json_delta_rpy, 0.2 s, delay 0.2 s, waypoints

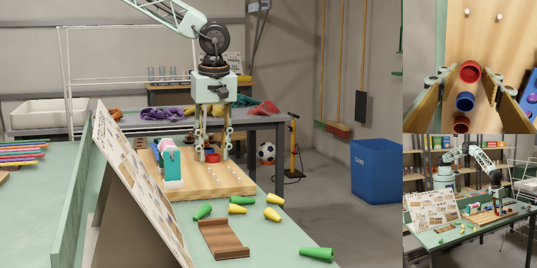R 1073 -69 55, 0 15 -99, -100 0 0, 54. Base. Camera 782 -1412 396, 18 96 -20, 98 -19 -2

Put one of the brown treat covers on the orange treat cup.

{"arm": {"position": {"x": -0.4, "y": -2.0, "z": 10.0}, "rotation": {"roll": -0.3, "pitch": 0.3, "yaw": 0.2}}}
